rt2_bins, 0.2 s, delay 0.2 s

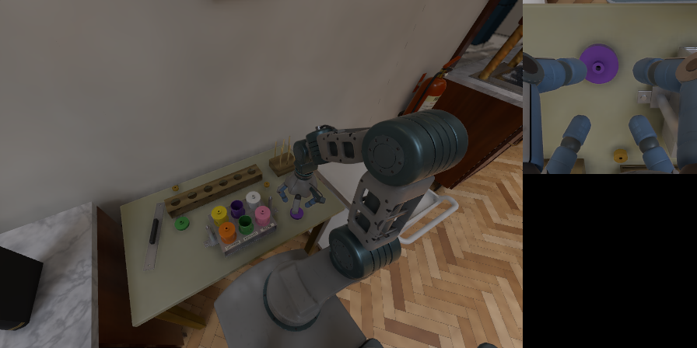R 308 -200 104, -1 1 -100, 72 70 0, 64, tips 0 -41 157, 42 0 158, 0 41 157, -41 0 158. Base. Camera 7 124 752, 57 -32 -76, -49 -87 0

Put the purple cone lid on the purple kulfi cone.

0 128 127 117 128 128 128 154 128 128 128 128 128 128 128 128 128 128 128 128 128 128 128
